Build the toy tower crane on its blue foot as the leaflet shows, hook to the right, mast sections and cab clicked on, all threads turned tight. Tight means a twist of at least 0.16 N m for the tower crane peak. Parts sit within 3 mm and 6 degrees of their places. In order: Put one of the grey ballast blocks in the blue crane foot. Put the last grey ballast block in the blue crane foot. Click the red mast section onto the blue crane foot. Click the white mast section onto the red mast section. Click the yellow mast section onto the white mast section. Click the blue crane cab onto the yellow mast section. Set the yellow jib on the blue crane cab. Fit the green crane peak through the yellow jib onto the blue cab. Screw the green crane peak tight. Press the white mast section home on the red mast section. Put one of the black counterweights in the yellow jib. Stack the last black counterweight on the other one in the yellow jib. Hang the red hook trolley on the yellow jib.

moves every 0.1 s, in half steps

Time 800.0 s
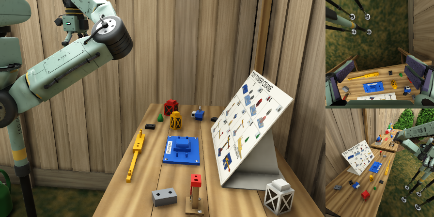C519 R417534507500600500529500596120e463514441

hold
R500494500
R500480500e500482500
R500464500e500464500
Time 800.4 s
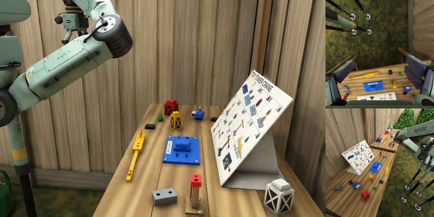C519 R417531507500600500529500596120e463512441

R500452500e500452500
R500446500e497450500
R500450500e497452500
R500458500e500458500
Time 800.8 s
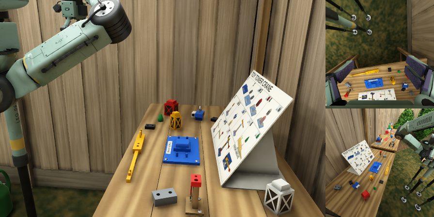C519 R417521507500600500529500596120e462502441

R500470500e504464499
R500484500e504478499
hold
hold
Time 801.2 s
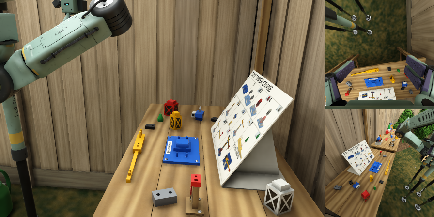C519 R417518507500600500529500596120e463497441

R500500500
hold
R500500497500502500500
R510508487500508500500
R521516472500518500494
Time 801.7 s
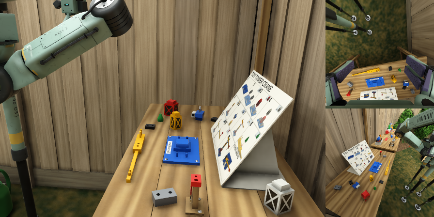C519 R418519505500600500533500595120e463498440

R538528449500532500500
R549536432500544500490
R557544419500550500500
R561546414500554500495
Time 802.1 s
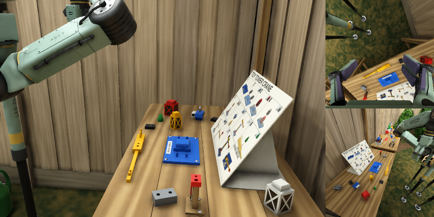C519 R428527491500600501560499580109e467502422

R561546414498554501500
R562546413498554501493e478512364
R563548414498554501500e465508364
R561546414499554498494
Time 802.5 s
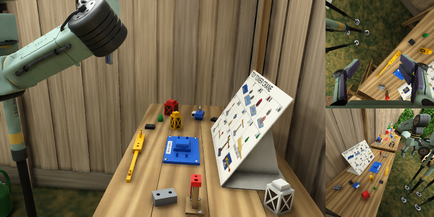C519 R441537473499600501586500551099e464506394

R561548414499554498500
R563548414499554498494e439510386
R562548413500554500500e428506391
R562546413500554500493
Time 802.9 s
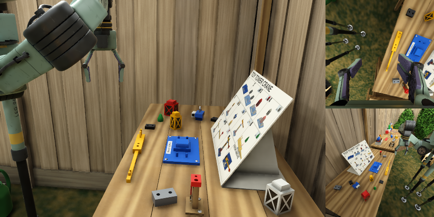C519 R453547455500600501599500514090e453510371

R562548413500554500500
R563548414499554498493
R560546417499554498500e427496439
R562546416499554498494e425486446
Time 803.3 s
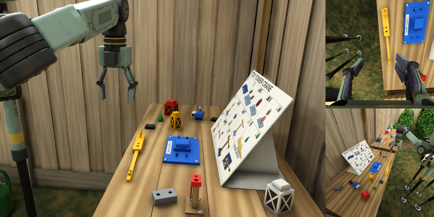C519 R466557437500600501597501475080e440515355

R562546413499556498500
R562548416500554500494
R563548414499554498500
R562546416499552498494
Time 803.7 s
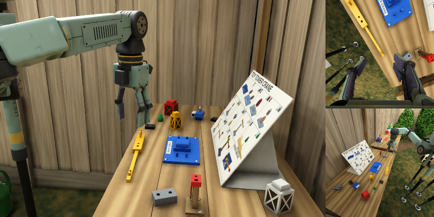C519 R479567420500600501580501440070e428517347

R562546416499554498500
R563548414499554498494
R562548416499554498500
R562550416499554498495
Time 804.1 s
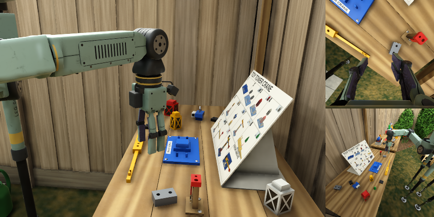C519 R492577401499600500551501414061e424520343

R557558425499548498500
R549566437499540498500
R533568461499526498500
R516566481499512498500
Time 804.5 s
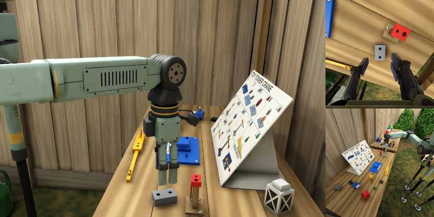C519 R500591390499600500528501404059e424526342

R506548498
R501532502
R500516503
R500506503500500500500
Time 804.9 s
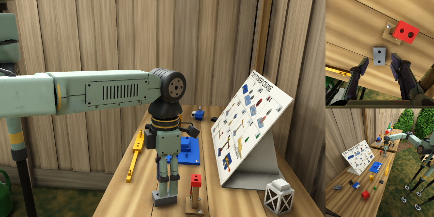C519 R500597390500600500528500404059e424530341

hold
hold
hold
R500510500500500500496
R500520500500502500491
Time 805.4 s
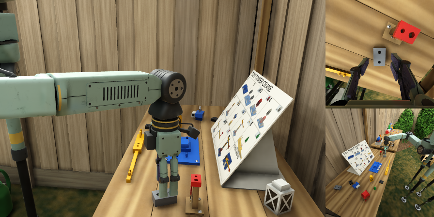C519 R500598390500600500527500404057e424530341

R501530502
R501532502500502500494
R501528502
R500518500
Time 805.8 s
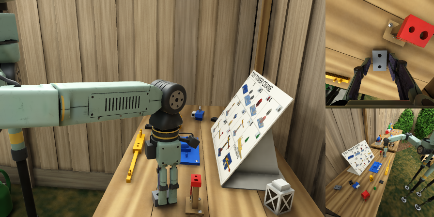C519 R500604390500600500526500404048e425533341

R500508500
hold
hold
R501500502500500500483
hold
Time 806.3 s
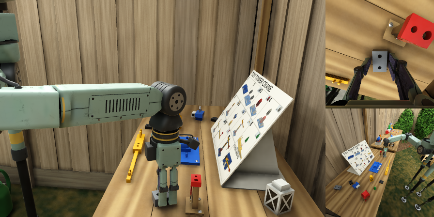C519 R501604390500600500526500404047e425534341

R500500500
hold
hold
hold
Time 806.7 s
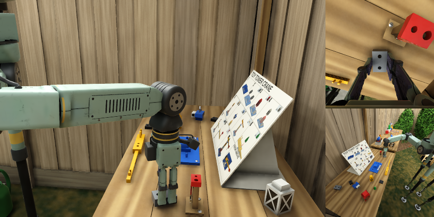C519 R500604390500600500526500404035e425534341

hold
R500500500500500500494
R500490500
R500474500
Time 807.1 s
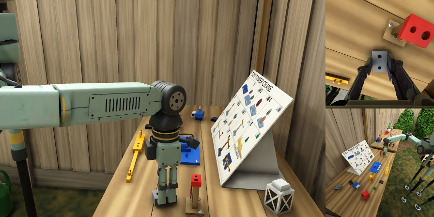C519 R500603390500600500526500404035e425533341

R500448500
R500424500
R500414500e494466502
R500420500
